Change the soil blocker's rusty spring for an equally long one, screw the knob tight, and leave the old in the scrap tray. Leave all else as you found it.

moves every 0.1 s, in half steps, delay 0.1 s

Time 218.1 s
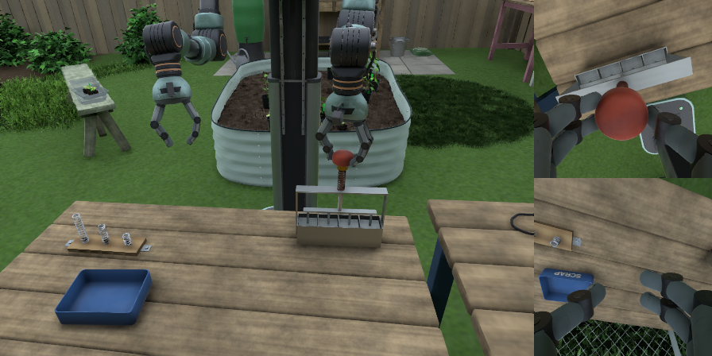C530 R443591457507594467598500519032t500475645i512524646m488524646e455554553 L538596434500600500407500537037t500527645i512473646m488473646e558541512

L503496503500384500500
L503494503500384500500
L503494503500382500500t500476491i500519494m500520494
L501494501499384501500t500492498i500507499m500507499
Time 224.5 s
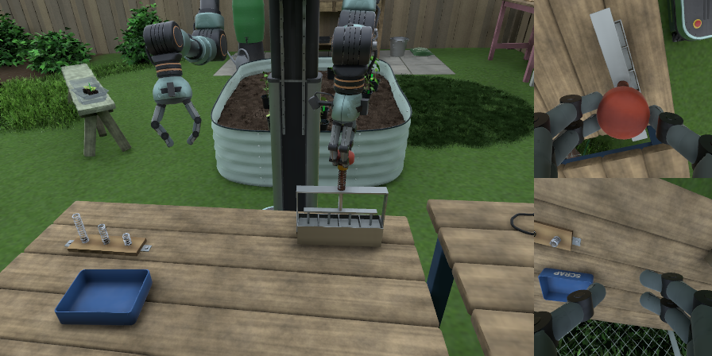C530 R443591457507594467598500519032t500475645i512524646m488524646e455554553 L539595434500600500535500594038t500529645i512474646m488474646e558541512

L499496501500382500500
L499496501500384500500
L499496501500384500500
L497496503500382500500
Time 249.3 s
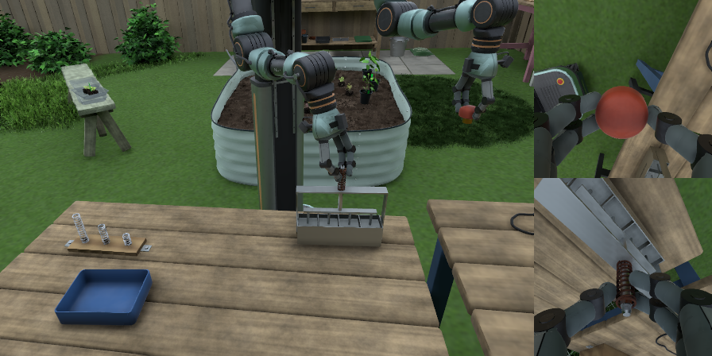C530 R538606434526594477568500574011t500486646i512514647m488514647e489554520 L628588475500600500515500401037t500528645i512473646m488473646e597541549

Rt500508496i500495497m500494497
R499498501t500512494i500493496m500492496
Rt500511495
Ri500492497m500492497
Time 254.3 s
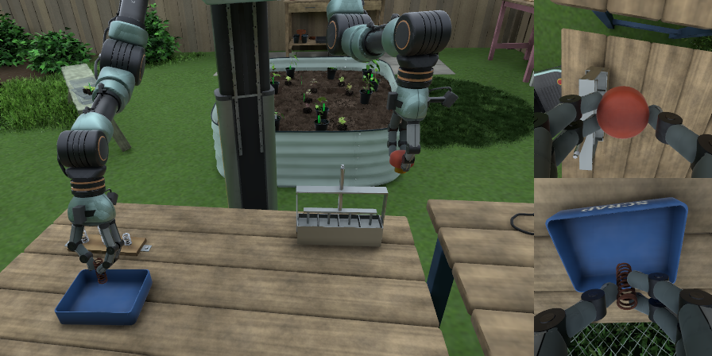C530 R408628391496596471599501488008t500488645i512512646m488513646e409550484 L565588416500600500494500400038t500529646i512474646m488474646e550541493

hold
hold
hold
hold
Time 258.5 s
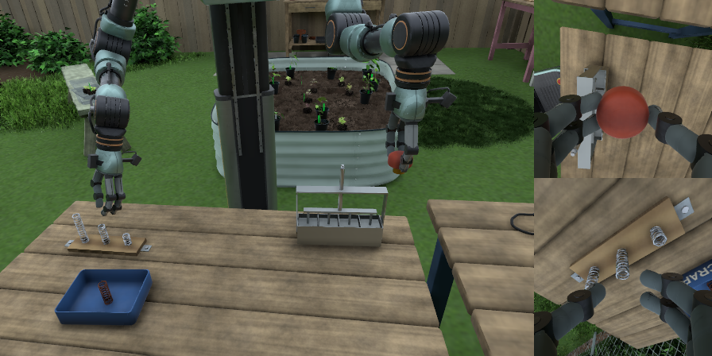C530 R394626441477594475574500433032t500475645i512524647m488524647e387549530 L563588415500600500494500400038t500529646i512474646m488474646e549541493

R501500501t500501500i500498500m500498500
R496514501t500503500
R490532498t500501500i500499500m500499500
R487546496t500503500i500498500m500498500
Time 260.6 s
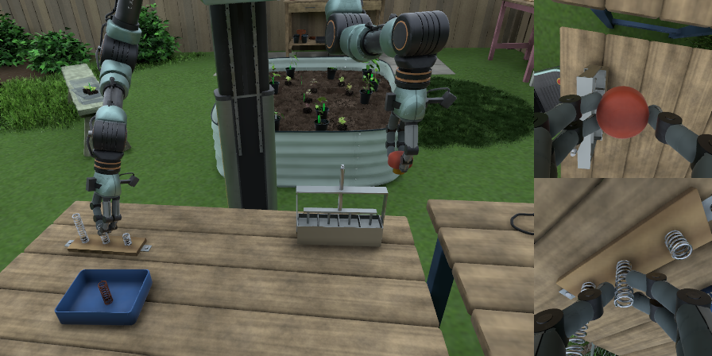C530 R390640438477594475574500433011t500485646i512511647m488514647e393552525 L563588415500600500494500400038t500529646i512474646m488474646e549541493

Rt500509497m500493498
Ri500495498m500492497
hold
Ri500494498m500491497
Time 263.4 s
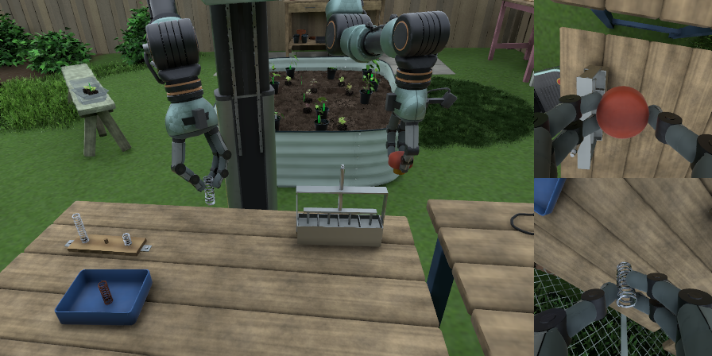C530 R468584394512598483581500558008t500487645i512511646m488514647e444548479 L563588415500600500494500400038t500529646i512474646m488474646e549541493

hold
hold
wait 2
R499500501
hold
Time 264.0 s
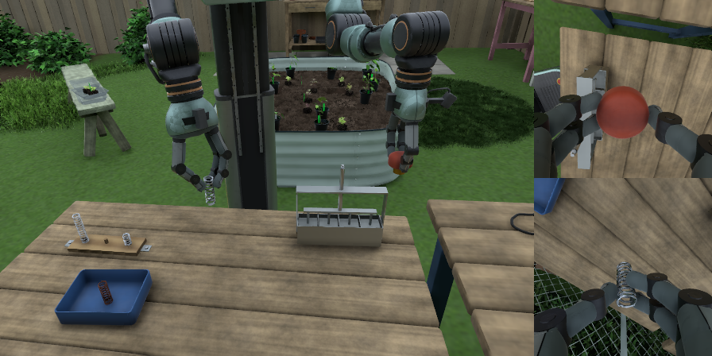C530 R468584394512598483581500558008t500487645i512511646m488514647e444548479 L563588415500600500494500400038t500529646i512474646m488474646e549541493

R497498503
hold
hold
B499501501
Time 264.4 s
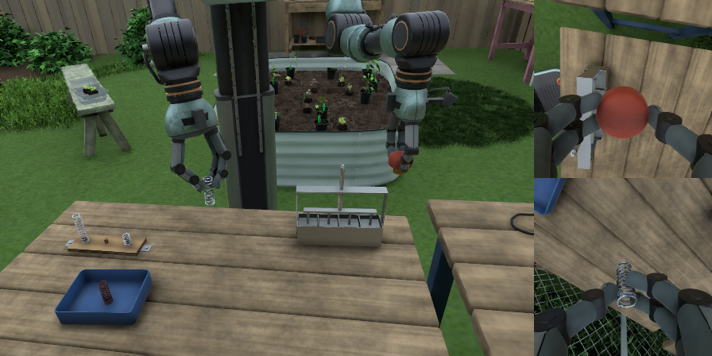C530 R468584394512598483581500558008t500487645i512511646m488514647e443548479 L563588415500600500494500400038t500529646i512474646m488474646e549541493

B496508505
B489520512
B482532519
B475543526
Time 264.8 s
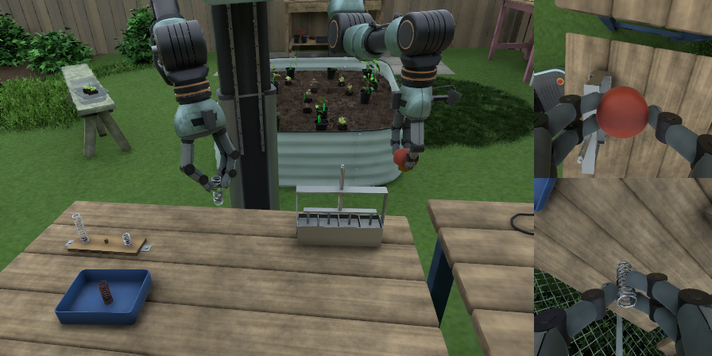C530 R474585396513598484580499560008t500487645i512511646m488514647e447548481 L569588419501600500496500400038t500529646i512474646m488474646e553541497

B471550531
B468555534
B468554534
B470552533
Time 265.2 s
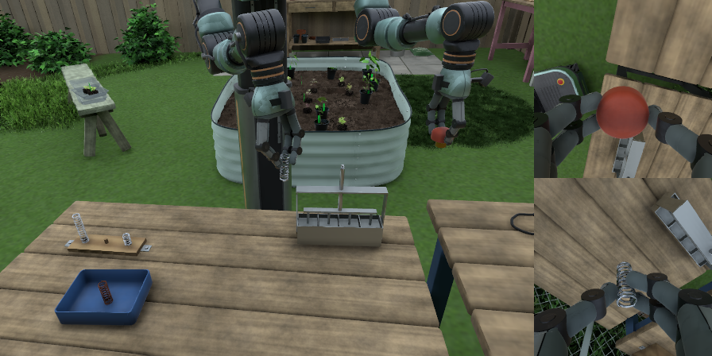C530 R508584415514598484574500567008t500487645i512511646m488514647e470548494 L600588446500600500505500400038t500529646i512474646m488474646e574541519

B472548531
B477540525
B483529518
R494500497501500499500 B490517511
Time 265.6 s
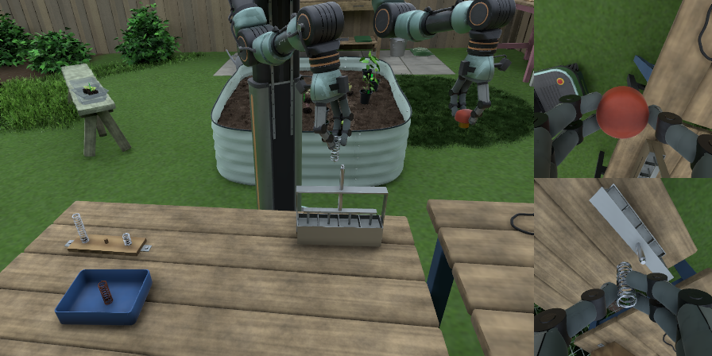C530 R535584432514598485569501573008t500487645i512511646m488514647e492548509 L624588471500600500513500401038t500529646i512474646m488474646e593541543

hold
R490502493
hold
hold
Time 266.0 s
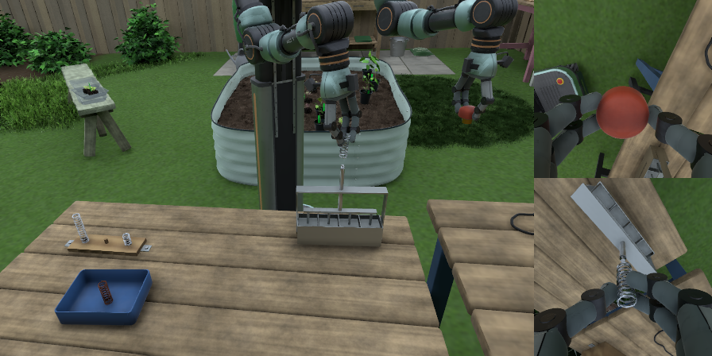C530 R538585434515598486568500574008t500487645i512511646m488514647e496548512 L627588474500600500515500401038t500529646i512474646m488474646e597541548

hold
hold
hold
hold
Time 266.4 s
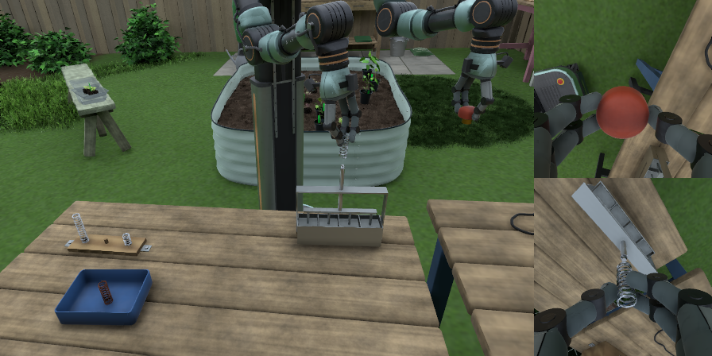C530 R538584435515598486568500574008t500487645i512511646m488514647e496548512 L627588475500600500515500401038t500529646i512474646m488474646e597541548

hold
hold
R496510501496500493500
R497518503495500489500 Lt500481494i500512497
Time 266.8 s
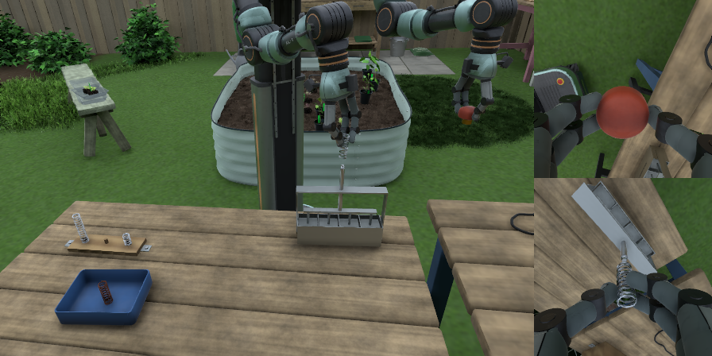C530 R538585434516598486568499574008t500487645i512511646m488514647e496548512 L627588474500600500514500401038t500529646i512474646m488474646e597541548

R496522504494500491500
R497514503
R499510501
hold
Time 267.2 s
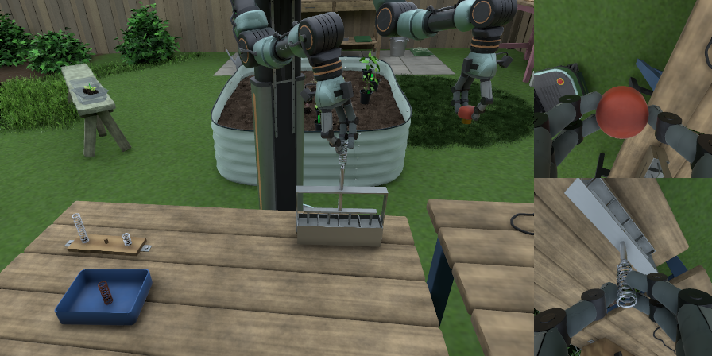C530 R538589434521596483568498574008t500487645i512511646m488514647e493550515 L627588475500600500514500401037t500528645i512473646m488474646e597541548

hold
hold
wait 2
R499496504
hold
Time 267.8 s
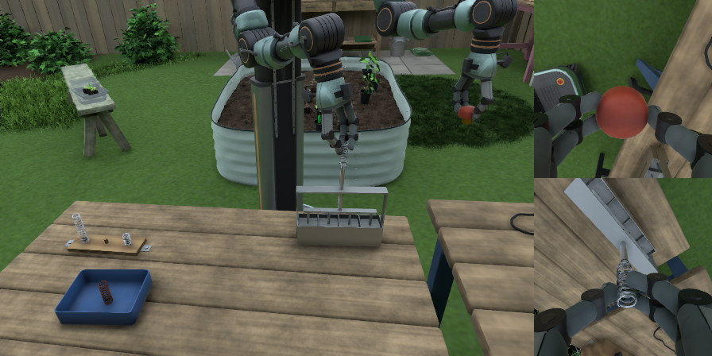C530 R538589434520596483568498574008t500487645i512511646m488514647e493550515 L627588475500600500514500401037t500528645i512473646m488474646e597541548

hold
Ri500494498m500489496
hold
hold
hold
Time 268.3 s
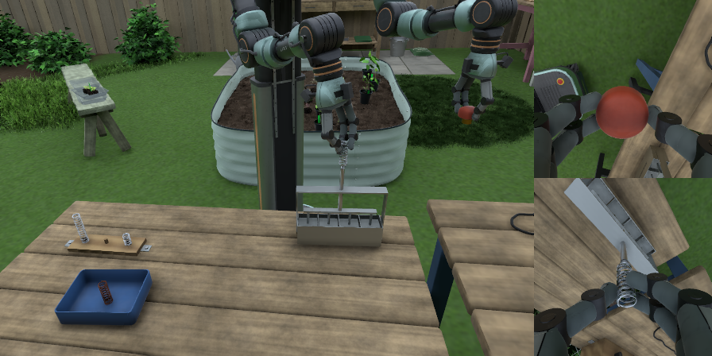C530 R538589434520596483568498574008t500487645i512511646m488514647e493550515 L627588475500600500514500401037t500528645i512473646m488474646e597541548

R500498503
R500500503
R500504503
R500508503
R500510503
R499510501
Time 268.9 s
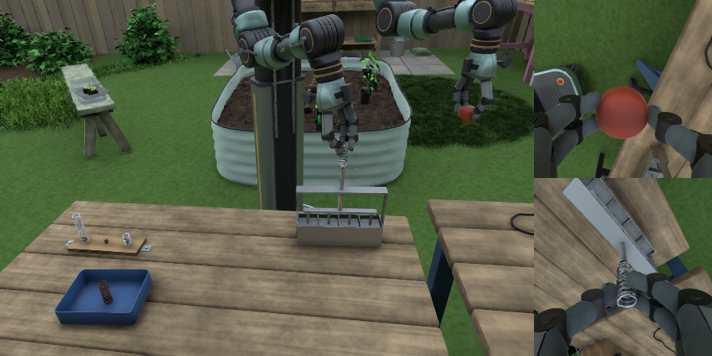C530 R538590435520596483568498574008t500487645i512511646m488514647e493551515 L627588475500600500514500401037t500528645i512473646m488474646e597541548

R499510501
R497508503
hold
hold
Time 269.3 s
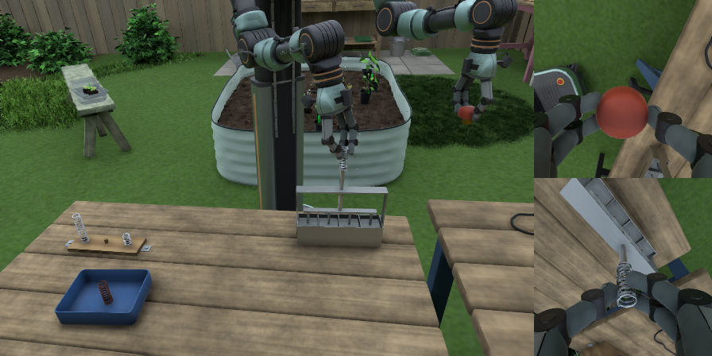C530 R538592434520596483568498574008t500487645i512511646m488514647e493551516 L627588475500600500514500401037t500528645i512473646m488474646e597541548

hold
R500516503
R500538503
R500550503
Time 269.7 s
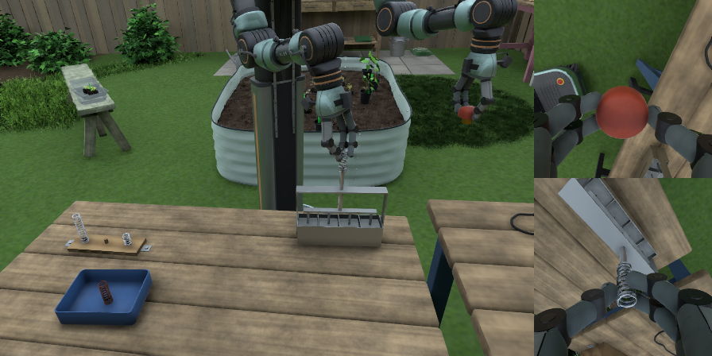C530 R538595435520596483568498574008t500487645i512511646m488514647e493551516 L627588475500600500514500401037t500528645i512473646m488474646e597541548

R499546501
R499536501
R499526501t500508497i500495498m500492497
R499512501t500503499i500498499m500497499
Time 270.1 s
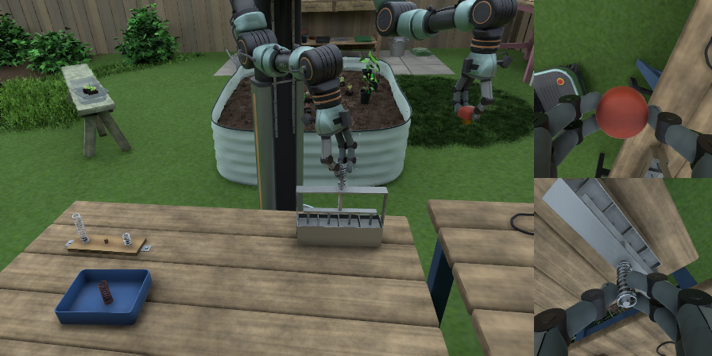C530 R538604435520596483568498574008t500487645i512511646m488514647e492552517 L627588475500600500514500401037t500528645i512473646m488474646e597541548

Rt500499500i500501500m500501500
Rt500498500i500502500m500502500
R500498503t500497500i500504500m500503500
Rm500503500
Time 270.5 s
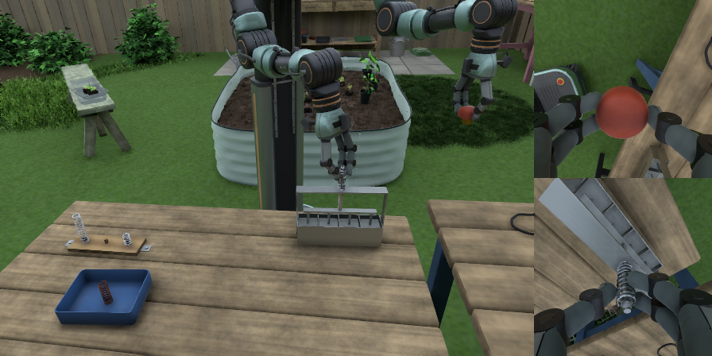C530 R538605434520596483568498574012t500485646i512513646m488516647e492552517 L627588475500600500514500401037t500528645i512473646m488474646e597541548

Rt500498500
Ri500502500m500501500
Rt500499500
Rm500499499
Ri500501500
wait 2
R496478504t500492500i500508500m500508500
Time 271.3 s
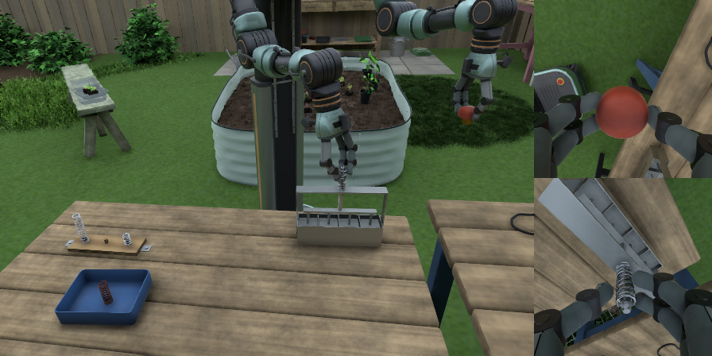C530 R538605435520596483568498574017t500482646i512517646m488517646e492552517 L627588475500600500514500401037t500528645i512473646m488474646e597541548

R493458507t500490500i500509500m500509500
R491440508
R490436510t500496500
R491440508i500502500
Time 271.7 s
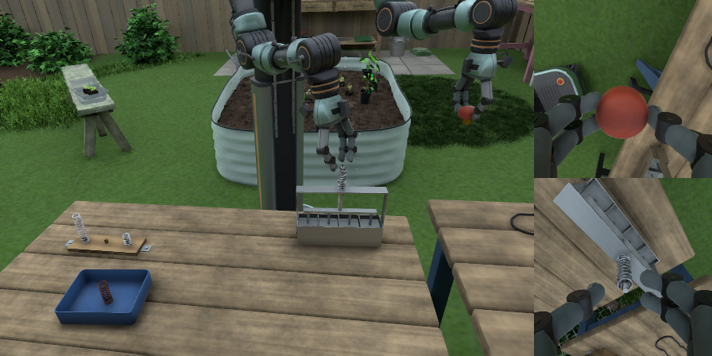C530 R537597436521596483568499574034t500473646i512525646m488525646e491552517 L627588475500600500514500401037t500528645i512473646m488474646e597541548

R493450507
R496468504
hold
hold
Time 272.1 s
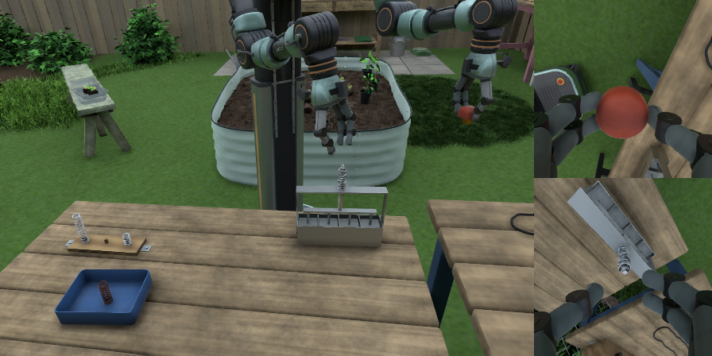C530 R535588436520596483568499574036t500473646i512526646m488526646e491552517 L627588475500600500514500401037t500528645i512473646m488474646e597541548

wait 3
B500500493
B500500482
B500500467
B500500455
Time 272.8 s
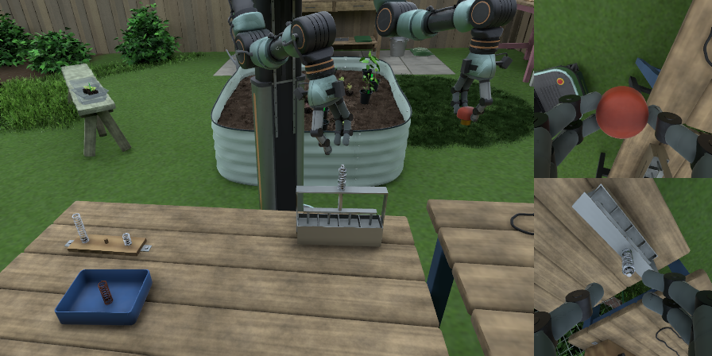C530 R532588436520596483569499572036t500473646i512526646m488526646e490552517 L625588472500600500512500401037t500528645i512473646m488474646e596541546

B500500444
B500500435
B500500428
B500500423
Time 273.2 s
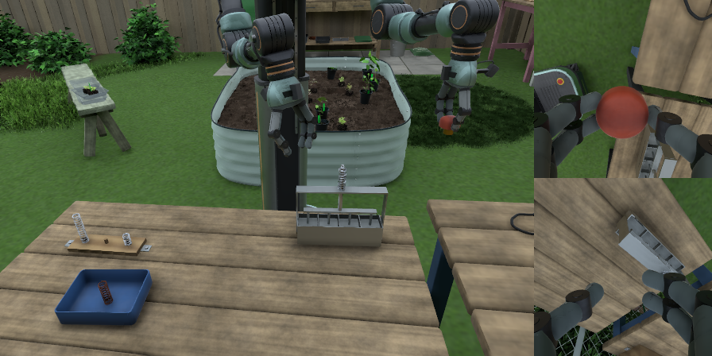C530 R508588436517596480580498561036t500473646i512526646m488526646e479552523 L605588458500600500497500400037t500528645i512473646m488474646e588541535

B500500421
B500500424
B500500426
B500500431
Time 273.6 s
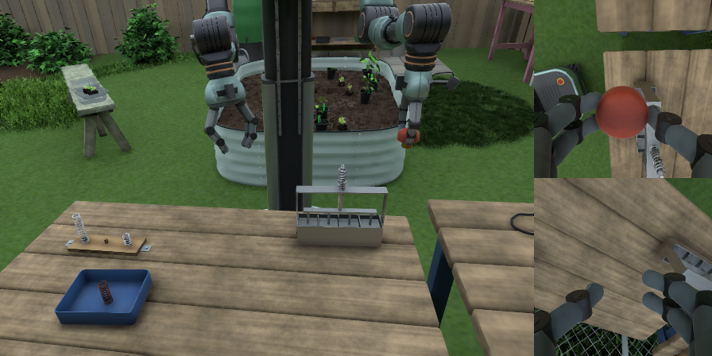C530 R474588443512596477591498541036t500473646i512526646m488526646e465552534 L573588442500600500475500403037t500528645i512473646m488474646e574541522

B500500440
B500500449
B500500461
B500500475
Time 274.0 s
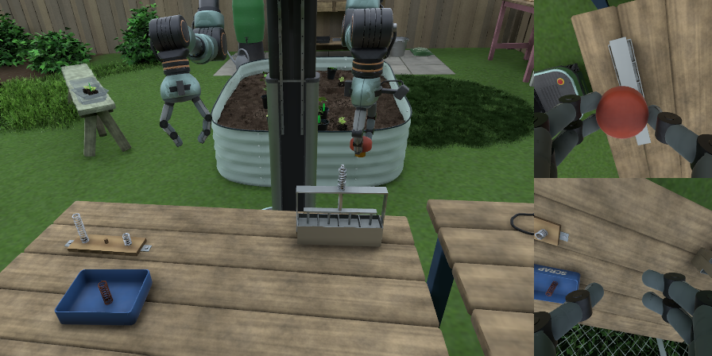C530 R448588453508596475597498524036t500473646i512526646m488526646e455552545 L546588435500600500458500409037t500528645i512473646m488474646e561541513

hold
hold
hold
hold
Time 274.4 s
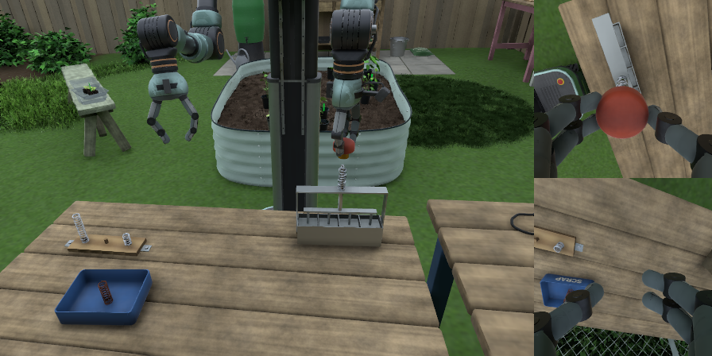C530 R442588457507596474598498520036t500473646i512526646m488526646e453552548 L539588434500600500454500411037t500528645i512473646m488474646e558541511

hold
hold
L499508504
L499518504
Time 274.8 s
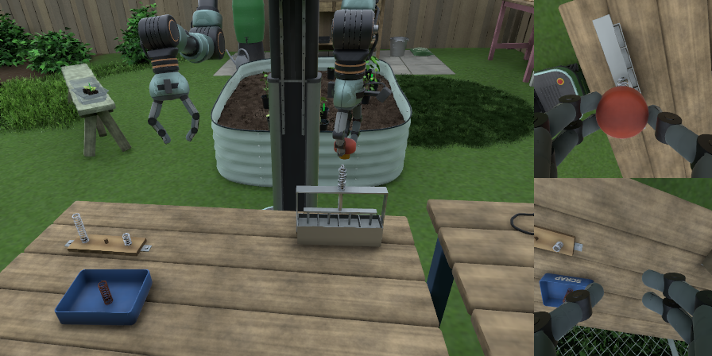C530 R443588457507596474598498520036t500473646i512526646m488526646e454552548 L539588434500600500454500411037t500528645i512473646m488474646e558541511

L499522504
L500516503
L500508503
hold
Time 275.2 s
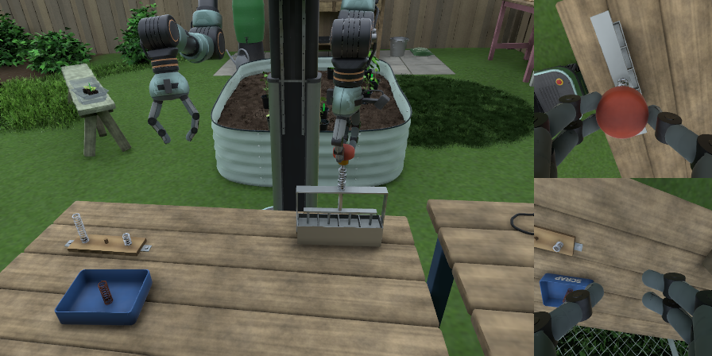C530 R443588457507596474598498520036t500473646i512526646m488526646e454552548 L539592434500600500454500411037t500528645i512473646m488474646e558541512

hold
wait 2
L501498501
L501500501
L501504501
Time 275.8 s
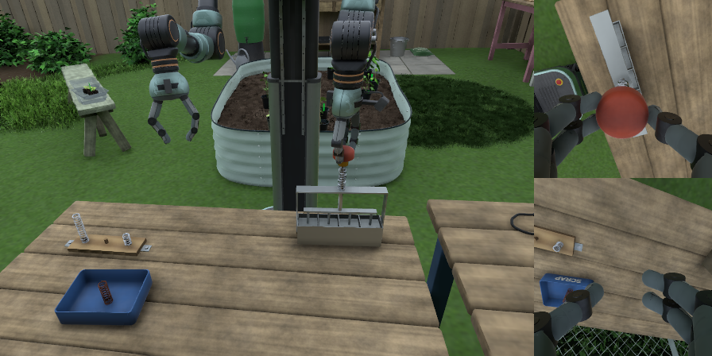C530 R443588457507596474598498520036t500473646i512526646m488526646e454552548 L539593434500600500454500411037t500528645i512473646m488474646e558542512

L500506503
L500506503
L501504504
L500498503
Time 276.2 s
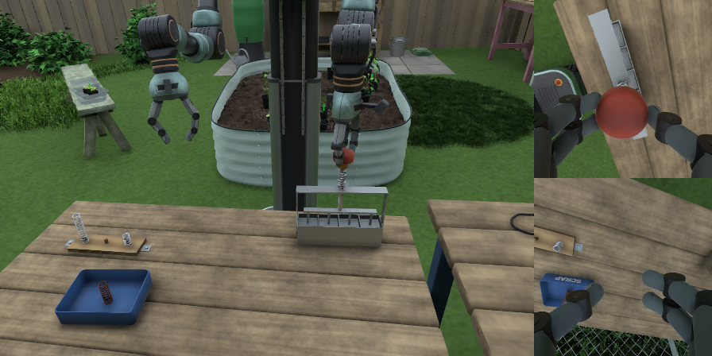C530 R443588457507596474598498520036t500473646i512526646m488526646e454552548 L539594434500600500454500411037t500528645i512473646m488473646e558542512

hold
L501498501
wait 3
L500498503500508500500
L503498503500546500500
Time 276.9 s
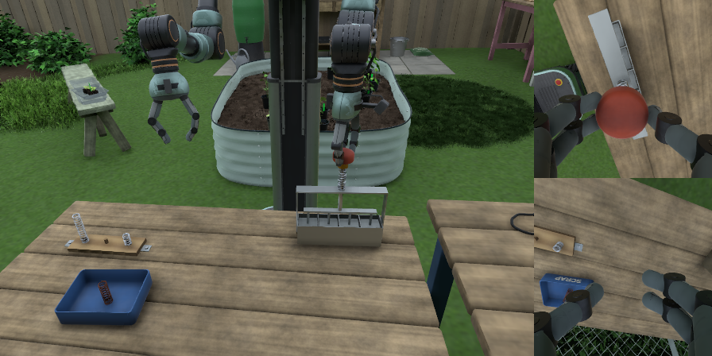C530 R442588457507596474598498520036t500473646i512526646m488526646e454552548 L539594434500600500454500411037t500528645i512473646m488474646e558541512

L503498503500588500500
L501500501500612500500
L501500501500616500500
L501500501499618501500
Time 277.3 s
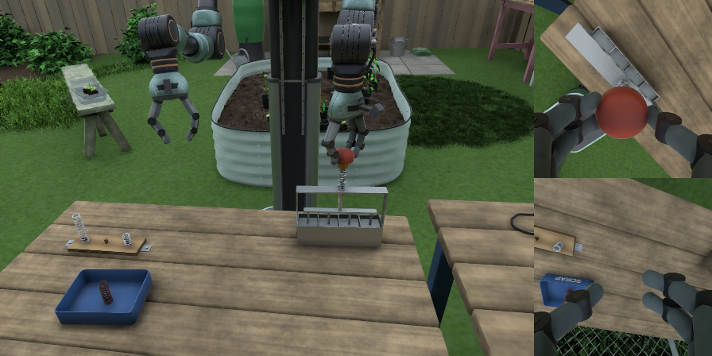C530 R442588457507596474598498520036t500473646i512526646m488526646e454552548 L539594434500600500416500445037t500528645i512473646m488473646e558541512

L501500501499618501500
L501500501500618500500
L501500501500616500500
L501500501500616500500
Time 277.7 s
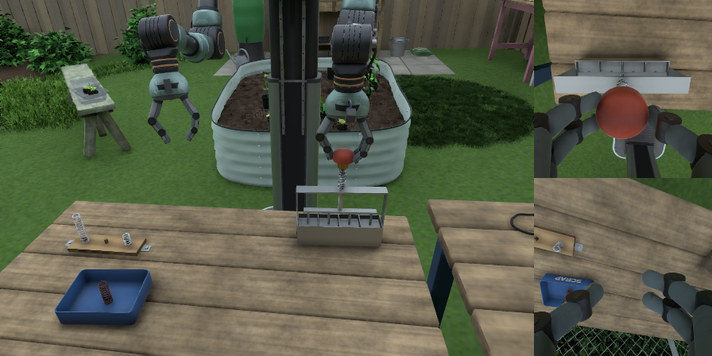C530 R443588457507596474598498520036t500473646i512526646m488526646e454552548 L539594434500600500403500526037t500528645i512473646m488474646e558541512

L500500503500618500500
L500500503500618500500
L500500503500618500500
L500500503500616500500
